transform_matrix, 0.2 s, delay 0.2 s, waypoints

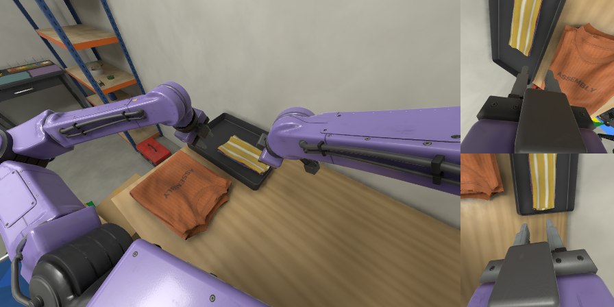R 466 43 1086, 48 19 -85, 87 -13 47, 36. L 455 255 1085, 47 -6 -88, -87 12 -47, 36. Base. Head 22 48. Camera 125 30 1446, 62 25 -74, 37 -93 0
right matrix: 0.019 0.874 0.485 0.466 0.973 -0.128 0.192 0.043 0.230 0.468 -0.853 1.086; gripper: 0.036
left matrix: -0.137 -0.875 0.465 0.455 -0.991 0.124 -0.058 0.255 -0.007 -0.469 -0.883 1.085; gripper: 0.036
base: 0.000 0.000 0.000
head: 0.383 0.835

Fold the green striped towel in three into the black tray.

right matrix: 0.011 0.876 0.483 0.464 0.973 -0.120 0.196 0.044 0.229 0.468 -0.853 1.087
left matrix: -0.137 -0.874 0.467 0.454 -0.991 0.124 -0.059 0.255 -0.007 -0.471 -0.882 1.086
base: -0.027 -0.001 0.104
head: 0.368 0.823
